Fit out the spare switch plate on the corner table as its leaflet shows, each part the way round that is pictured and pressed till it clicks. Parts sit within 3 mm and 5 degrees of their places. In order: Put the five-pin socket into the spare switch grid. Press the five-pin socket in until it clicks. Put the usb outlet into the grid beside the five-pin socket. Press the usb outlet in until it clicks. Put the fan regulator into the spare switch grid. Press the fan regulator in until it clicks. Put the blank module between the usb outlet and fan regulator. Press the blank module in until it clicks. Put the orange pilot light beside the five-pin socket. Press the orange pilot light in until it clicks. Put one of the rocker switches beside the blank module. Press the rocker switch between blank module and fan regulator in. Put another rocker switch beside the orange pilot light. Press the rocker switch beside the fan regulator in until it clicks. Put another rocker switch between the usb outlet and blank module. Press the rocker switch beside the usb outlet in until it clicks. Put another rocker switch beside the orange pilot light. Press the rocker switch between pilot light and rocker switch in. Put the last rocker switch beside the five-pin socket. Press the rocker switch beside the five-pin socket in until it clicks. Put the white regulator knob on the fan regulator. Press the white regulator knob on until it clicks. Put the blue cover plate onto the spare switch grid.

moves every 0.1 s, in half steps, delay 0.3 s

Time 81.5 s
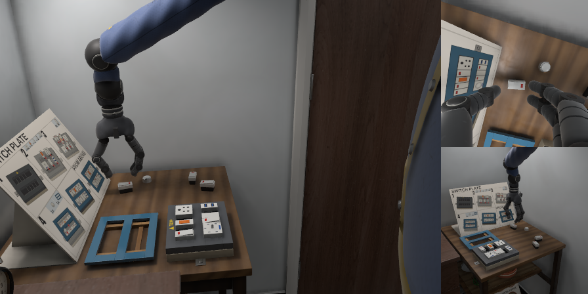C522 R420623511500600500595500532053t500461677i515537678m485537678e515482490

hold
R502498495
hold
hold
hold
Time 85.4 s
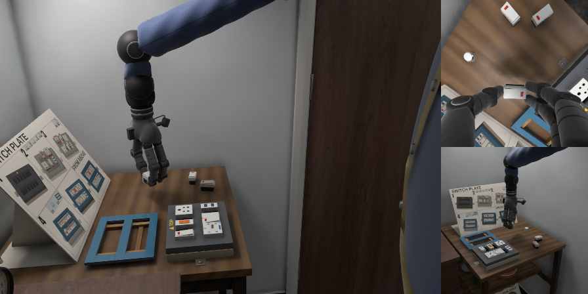C522 R447618492499600501561501421039t500469677i515530678m485531678e544486506

R556494457499576498500t500504499m500496499e541514512
R556494457500576500500t500505499i500496499e539514511
R554492457500576500500
R554494457497574499500t500504499
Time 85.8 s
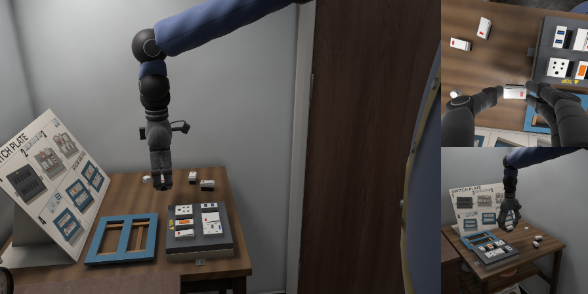C522 R459617483500600500510500400040t500468677i515531678m485531678e554489509

R556494457497576499500i500497499m500497499
R554496457498576501500m500497500
R554496457500576500500e537512507
R557500459499576498500t500505498i500496499m500496499e534512506
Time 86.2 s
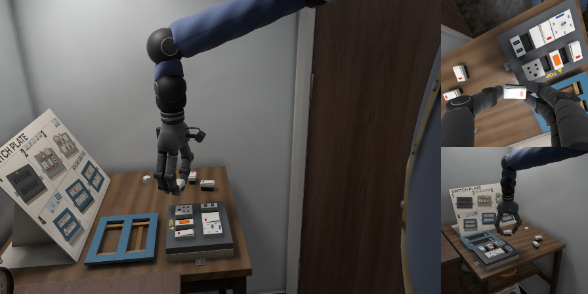C522 R470616474500600500456500410040t500468677i515530678m485531678e563492512

R555502459499574498500t500505499e532512505
R551510461497570499500i500497499m500496499e532512505
R545514467498562501500t500506499i500496499m500495499
R532514477500546500500i500495499
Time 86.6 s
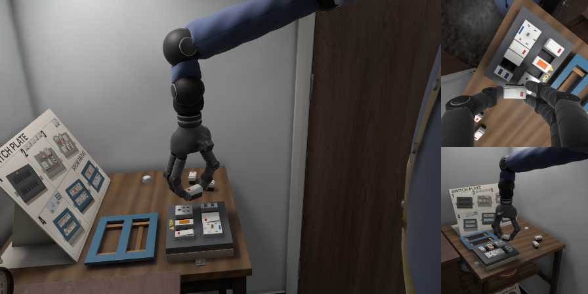C522 R482616466500600500415500447040t500468676i515530678m485531678e570495513

R524514484499532498500
R512508491499516498500i500496499m500496499
Rt500505499
Rt500504499i500497500
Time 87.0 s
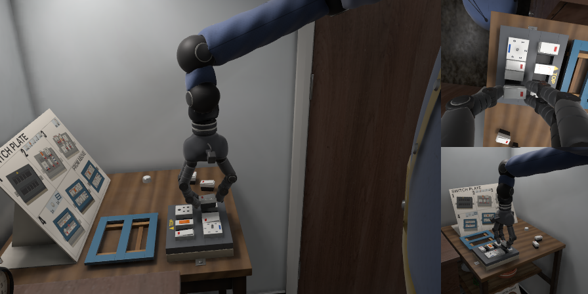C522 R490619460500600500401500485039t500468677i515530678m485531678e576498514

Rm500497500
hold
R501500497501500502500i500497499
R500504500501502504500t500503499i500498499m500498499
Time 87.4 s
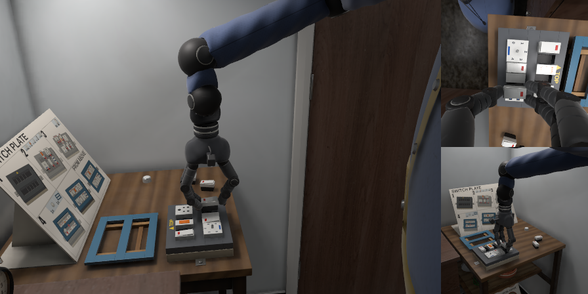C522 R491620460500600499401500489040t500468677i515530678m485531678e576499514

R500510500t500502499
R501514497i500499500
R501514497t500503499i500497499m500497499
R501512497t500507499i500495499m500495499
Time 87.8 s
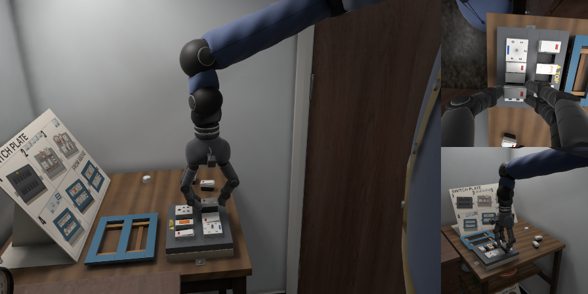C522 R491621460499600500401499490040t500468677i515531678m485531678e577499514

R499510498
R501508497m500495499
R501504497
Rt500505498i500496499m500496499
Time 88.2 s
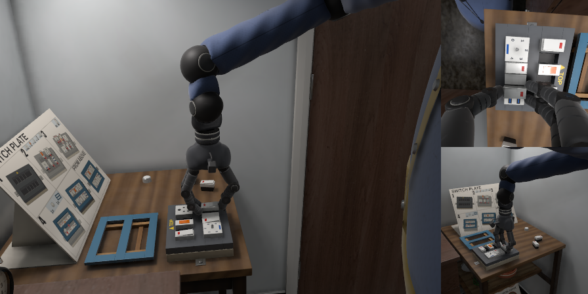C522 R491624460499600500401499490040t500468676i515530678m485531678e577501513

Rt500504499i500497500
Rm500497500
Rt500503500i500498500
Rt500501500i500499500m500499500
Rt500499500i500501500m500501500
Rt500498500i500502500m500502500
R501498497t500498500i500503500m500503500
